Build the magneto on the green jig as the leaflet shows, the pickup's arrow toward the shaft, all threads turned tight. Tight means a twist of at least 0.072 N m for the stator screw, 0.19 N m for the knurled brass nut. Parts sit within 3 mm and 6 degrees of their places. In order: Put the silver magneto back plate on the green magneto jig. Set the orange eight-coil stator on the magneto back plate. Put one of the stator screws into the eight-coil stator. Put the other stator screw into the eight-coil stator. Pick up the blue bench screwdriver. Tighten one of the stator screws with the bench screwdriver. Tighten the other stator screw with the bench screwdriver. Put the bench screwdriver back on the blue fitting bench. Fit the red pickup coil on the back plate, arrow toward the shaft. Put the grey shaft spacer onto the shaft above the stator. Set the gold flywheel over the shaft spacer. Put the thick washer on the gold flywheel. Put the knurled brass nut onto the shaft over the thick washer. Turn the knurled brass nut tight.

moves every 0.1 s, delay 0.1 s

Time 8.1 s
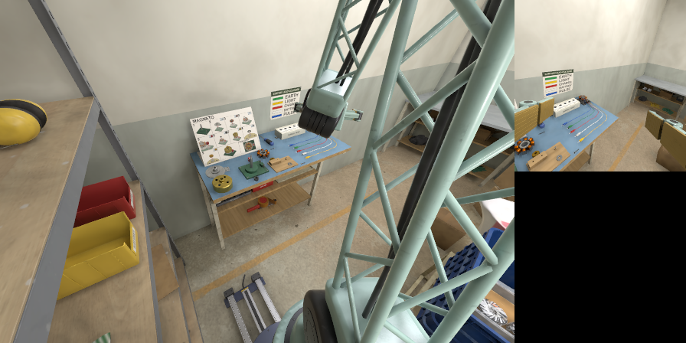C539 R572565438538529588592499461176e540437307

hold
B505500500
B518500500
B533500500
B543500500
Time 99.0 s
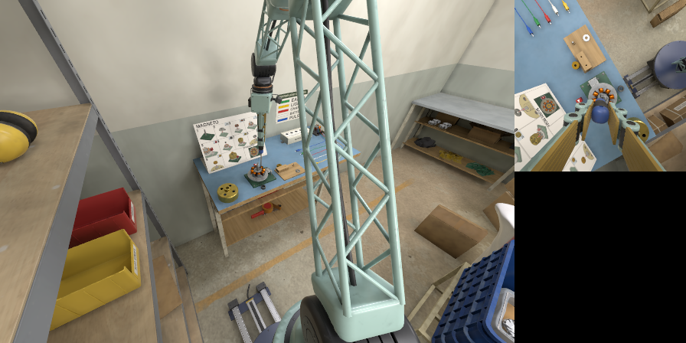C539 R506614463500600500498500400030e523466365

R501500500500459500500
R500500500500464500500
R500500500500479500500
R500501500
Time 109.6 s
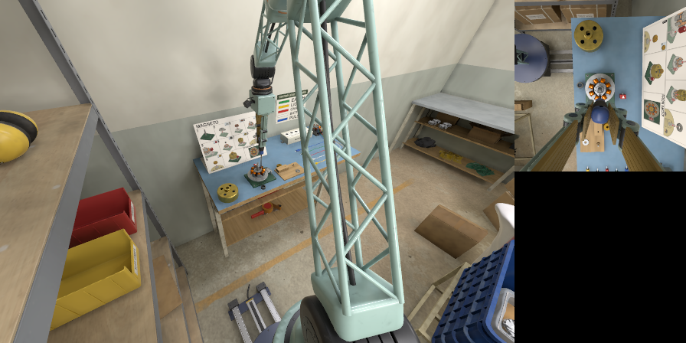C539 R505616463500600500488500599030e523467366

R500502501500543500500
R500502500501544500500
R501502499501544500500
R501502500501544500500
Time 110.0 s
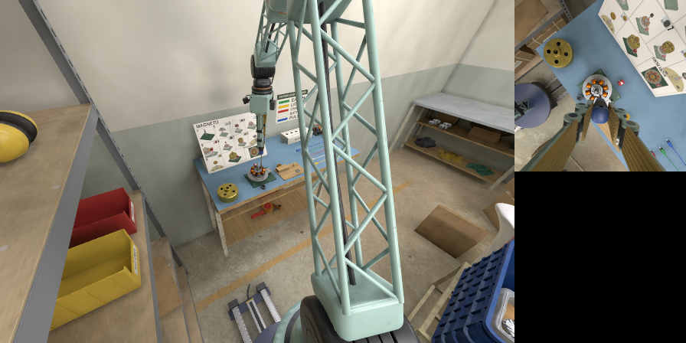C539 R505616463500600500547500588030e523467366

R501502501500544500500
R500502500500541500500
R500502500501526500500
R500502500501511500500
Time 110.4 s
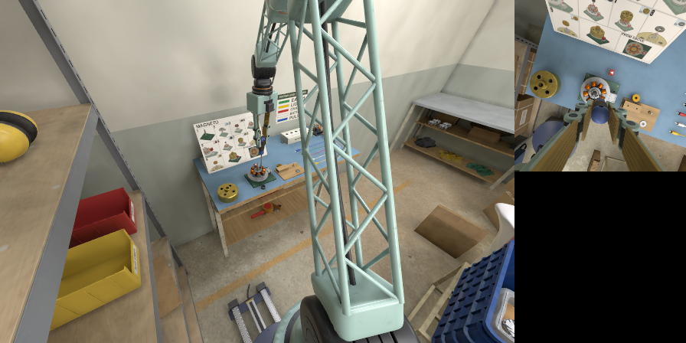C539 R506616463500600499583500556030e523467366

hold
hold
R500502500501499500500
R500501500501496500500
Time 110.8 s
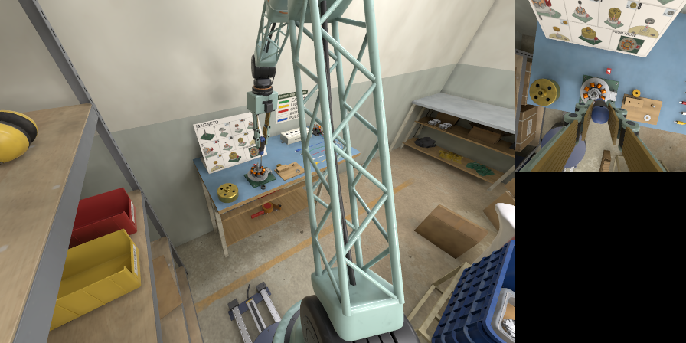C539 R506616463500600499584500554030e523467366

R500497500500496500500
R500492501500495500500
R500486500500482500500
R500483500501467500500
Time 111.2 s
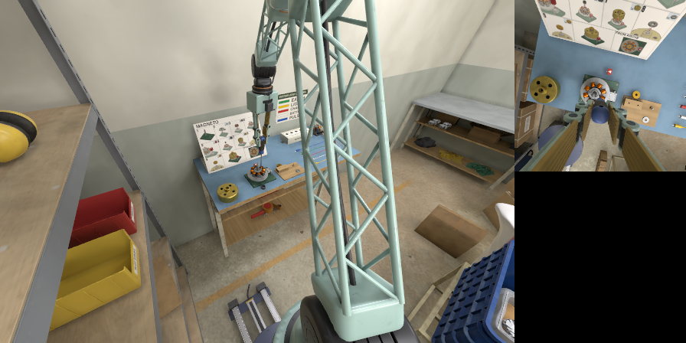C539 R506613463500600500576500565030e523466365

R500484500500460500500
R499486500500459500500
R499488500500459500500
R500488500500458500500
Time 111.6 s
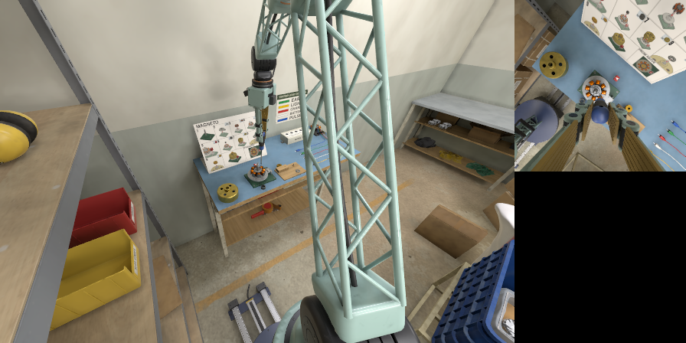C539 R505607463500600500526500597030e523464362

R500488500500458500500
R500489500500459500500
R499490500500459499500
R499493499500459499500
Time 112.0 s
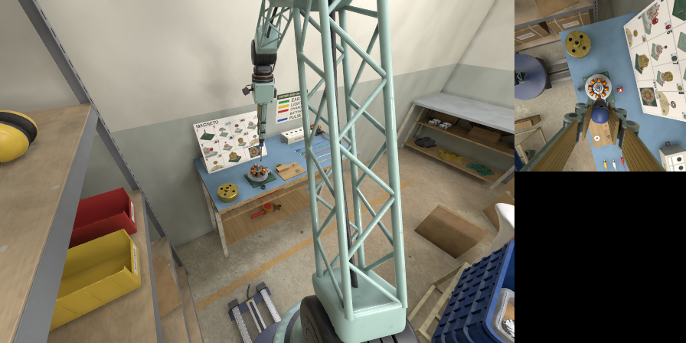C539 R505602463500600501473499596030e524462360

R498496499499459500500
R497499498499458500500
R496499497500457500500
R494500496500457500500
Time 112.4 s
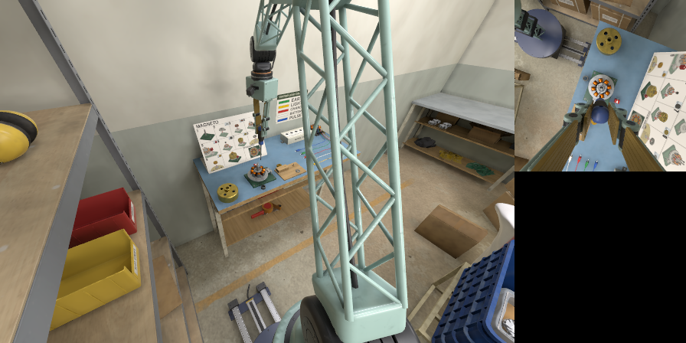C539 R504601463500600500422500563030e523462359

R494499495500457500500
R493500496500457500500
R492499495500456500500
R492499495500456500500
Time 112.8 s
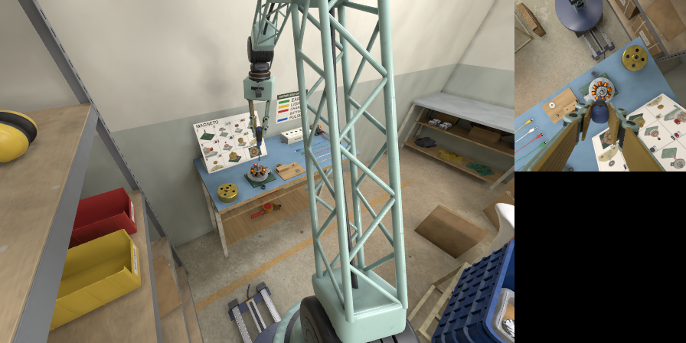C539 R502601461500600500400500505030e522461358

R492500495500457500500
R493500496500457500500
R493500496500457500500
R494500496499457500500
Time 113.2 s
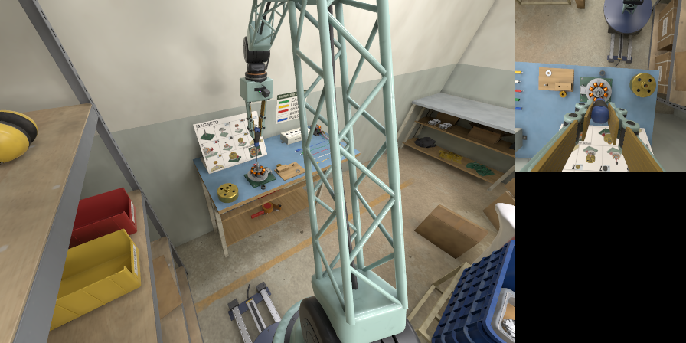C539 R498601459500600500417500444030e520460357

R495500496499457500500
R496500498500458500500
R497500499500458501500
R499500499500458501500
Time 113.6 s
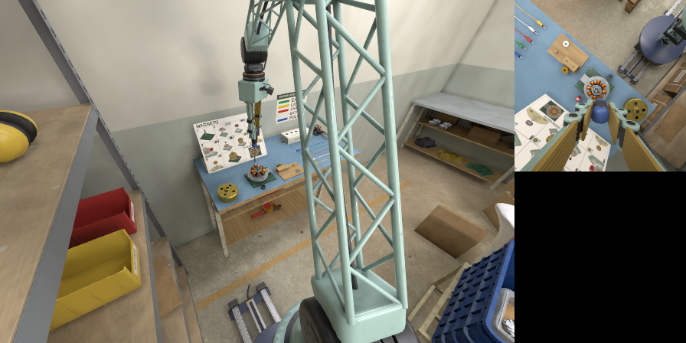C539 R496601458500600500473500404030e520460356

R501502500500458500500
R501505500500459500500
R500508500500459500500
R500510500500458500500
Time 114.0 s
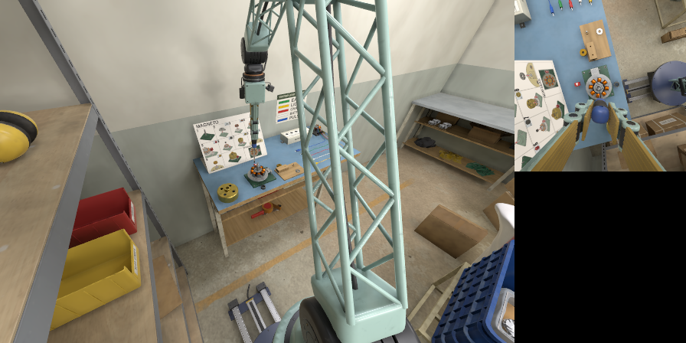C539 R496603458500600500533500406030e520461357

R500510500501458500500
R500511501501459500500
R500511501500459500500
R500512500500458500500
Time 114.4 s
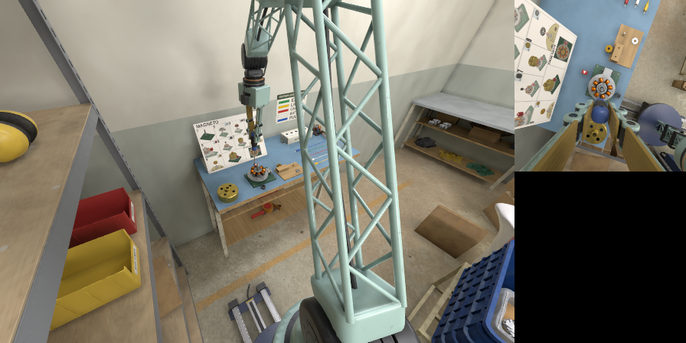C539 R496607458500600500576500435030e519462359

R500512500500458500500
R500512500500459500500
R500509500500471500500
R500504500500487500500
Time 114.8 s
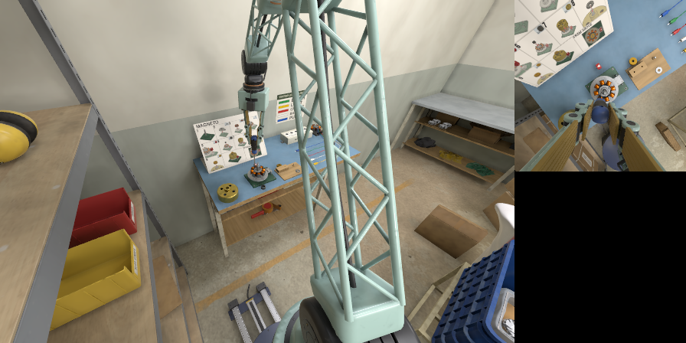C539 R497613458500600500600500493030e519464361

hold
hold
R500502500500500500500
R500505500
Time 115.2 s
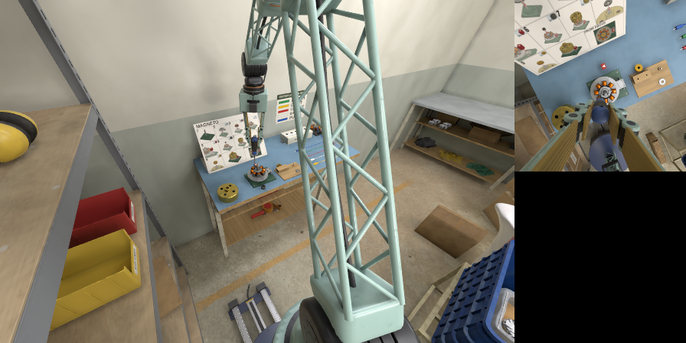C539 R496613458500600500600500495030e519464362

R500506501
R500505501
hold
hold
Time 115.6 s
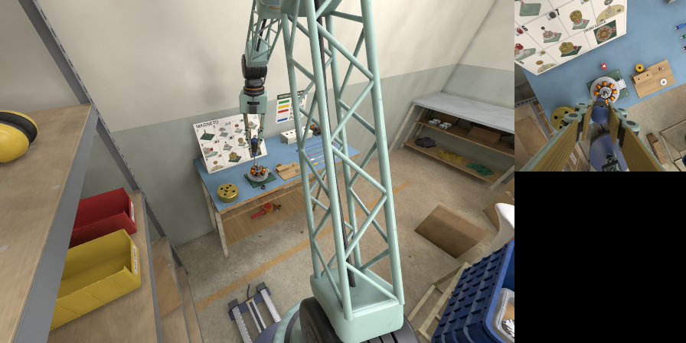C539 R496614458500600500600500495030e519465362

R500503500500516500500
R500504499500533500500
R500504499500541500500
R500504499500542500500
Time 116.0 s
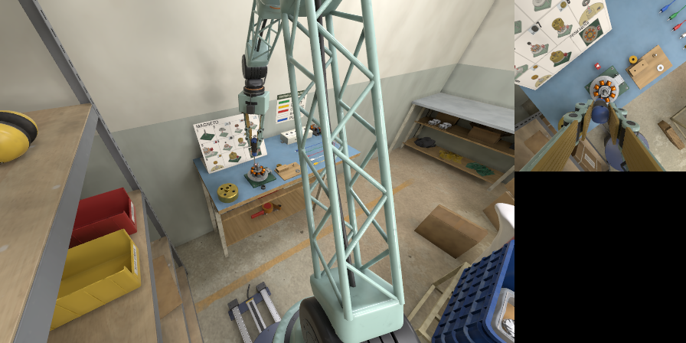C539 R497615458500600500588500452030e519464362

R500503499500542500500
R500503499500541500500
R500503500500541500500
R500503500499542500500
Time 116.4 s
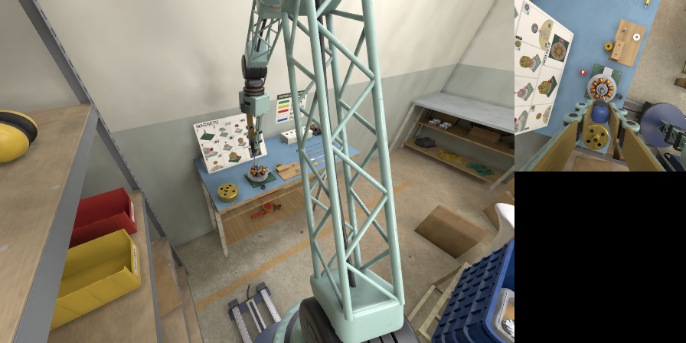C539 R496615458500600500545500411030e518464362

R500503500499542500500
R500503499500542500500
R499503499500541500500
R499503500500541500500
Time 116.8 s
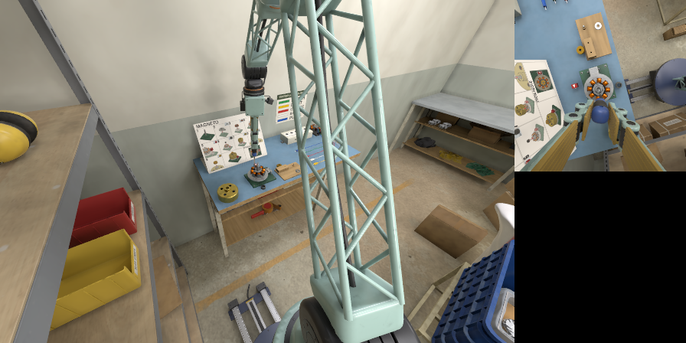C539 R496615458500600501487501401030e518464362

R499503500499542500500
R500503500500542500500
R500503499500542501500
R500503500500541501500
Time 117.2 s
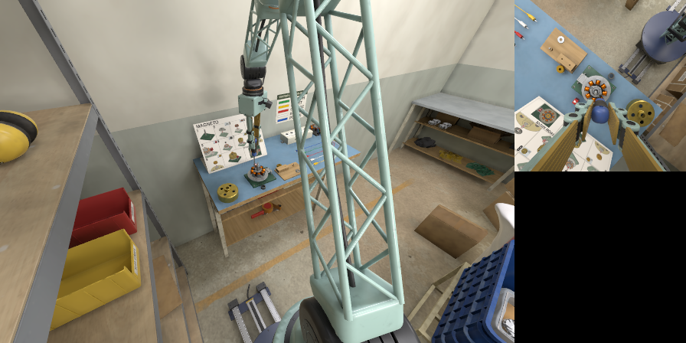C539 R496615458500600501432501427030e518464362

R500503500500541501500
R499503500500542500500
R500503500500542500500
R500503501500541501500
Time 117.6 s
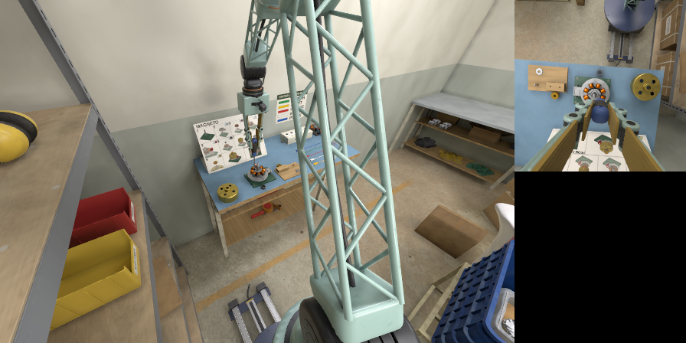C539 R496615458501600500403501478030e518464362

R501503501500541501500
R500503501500542501500
R499503500500542500500
R499503501500542500500
